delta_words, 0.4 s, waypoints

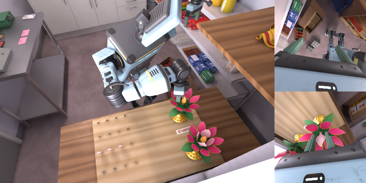R 178 676 447, 11 99 -3, 23 1 97, 32. L 331 549 974, 0 100 0, -76 0 -65, 110. Base. Camera 890, -6 81 59, 100 7 0

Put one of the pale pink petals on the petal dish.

R right 2 down 10 near 1 close 2 L right 0 B500501500
